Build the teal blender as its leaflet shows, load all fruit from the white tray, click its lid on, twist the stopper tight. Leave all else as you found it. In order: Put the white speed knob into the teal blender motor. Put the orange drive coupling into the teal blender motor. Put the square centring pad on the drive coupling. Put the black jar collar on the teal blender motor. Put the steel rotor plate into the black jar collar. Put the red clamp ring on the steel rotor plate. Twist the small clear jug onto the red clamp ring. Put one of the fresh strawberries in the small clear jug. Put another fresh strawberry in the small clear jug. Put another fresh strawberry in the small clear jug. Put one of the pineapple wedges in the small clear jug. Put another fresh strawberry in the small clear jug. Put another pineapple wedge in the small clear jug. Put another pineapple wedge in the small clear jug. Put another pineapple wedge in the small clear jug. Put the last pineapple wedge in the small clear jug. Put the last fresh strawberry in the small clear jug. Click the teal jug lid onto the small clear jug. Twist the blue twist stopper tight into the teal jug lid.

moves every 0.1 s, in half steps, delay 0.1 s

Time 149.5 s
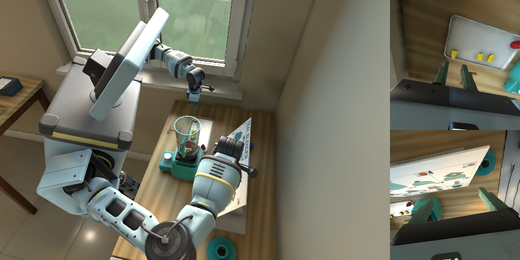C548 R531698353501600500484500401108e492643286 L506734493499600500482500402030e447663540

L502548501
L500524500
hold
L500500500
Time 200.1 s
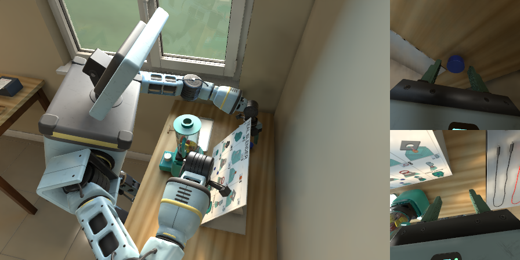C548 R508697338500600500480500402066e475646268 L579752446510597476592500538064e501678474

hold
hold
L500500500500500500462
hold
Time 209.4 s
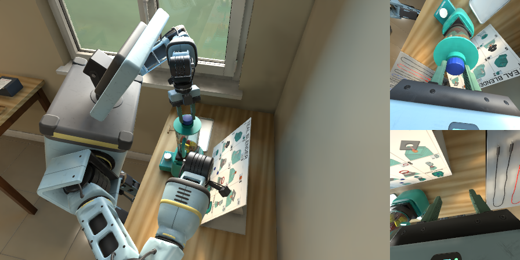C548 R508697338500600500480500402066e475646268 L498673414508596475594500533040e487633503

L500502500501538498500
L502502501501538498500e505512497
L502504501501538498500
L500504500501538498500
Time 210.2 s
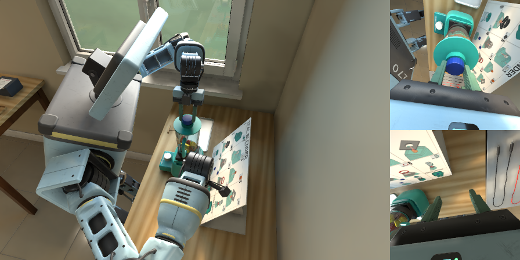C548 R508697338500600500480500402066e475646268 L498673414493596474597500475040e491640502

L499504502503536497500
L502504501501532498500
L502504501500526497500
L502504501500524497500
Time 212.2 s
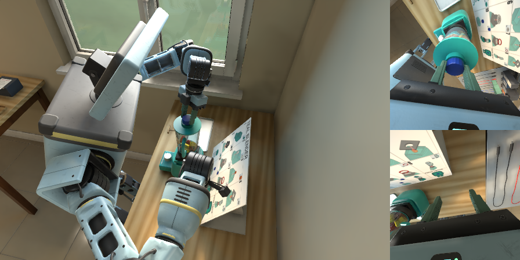C548 R508697338500600500480500402066e475646268 L498674414481597482565499424040e495645495

hold
hold
hold
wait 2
L500478500e497482497
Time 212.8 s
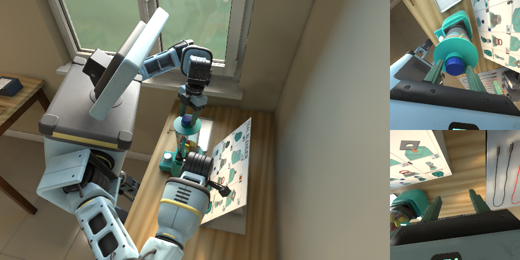C548 R508697338500600500480500402066e475646268 L498674414481597484564500423056e495645495

L500460503500500500534e495474496
L501458517501500498500e491476508
L503470537503500497500e485484524
L506484566505500494500e472490550
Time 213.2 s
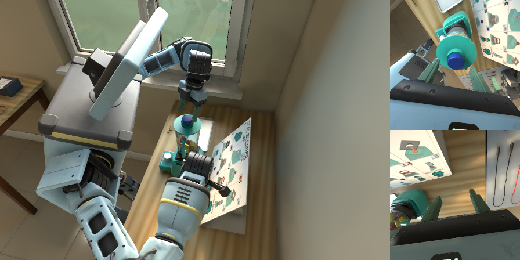C548 R508697338500600500480500402066e475646268 L498667416481597484564500423079e494641495

L508498589507500492500e457484568
L508514600507500492500e449496577
L509524603508500491500e447516579
L508540600508500491500e447528573
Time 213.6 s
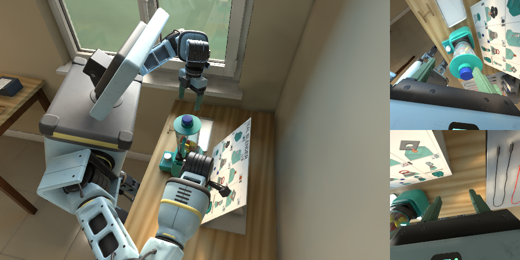C548 R508697338500600500480500402066e475646268 L499666434486598488564500423090e486639509

L510550596508500491500
L509560587508500491500
L508570576508500491500
L507580559508500491500
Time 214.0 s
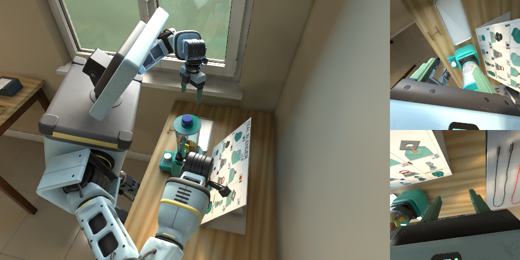C548 R508697338500600500480500402066e475646268 L501677455493600493564499423090e474646524

L505582544508500491500
L503570527507500492500
L504548511504500495500
L502524501
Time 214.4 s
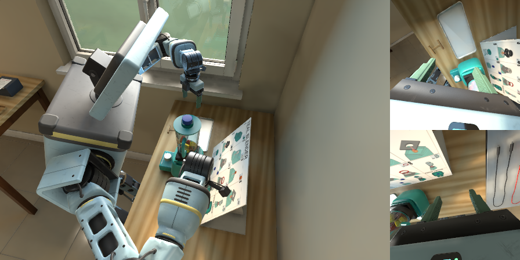C548 R508697338500600500480500402066e475646268 L501692464499600498564499423090e466655531

L500508500
hold
hold
hold
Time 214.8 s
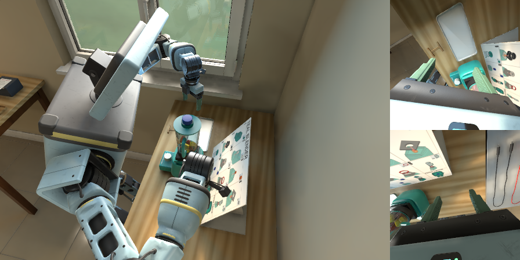C548 R508697338500600500480500402066e475646268 L502697465500600499564499423090e465657531

hold
hold
hold
hold
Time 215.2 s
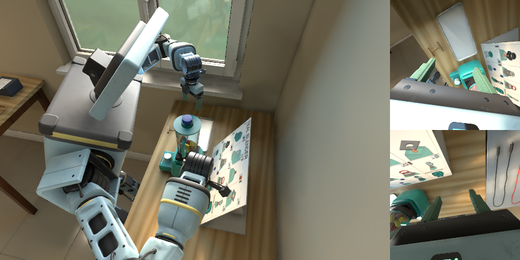C548 R508697338500600500480500402066e475646268 L502697465500600499564499423090e465657531

hold
hold
hold
hold
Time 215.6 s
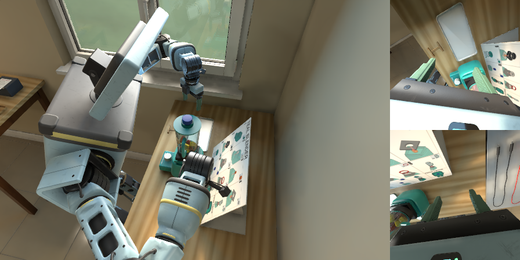C548 R508697338500600500480500402066e475646268 L502697465500600499564499423090e465657531

done
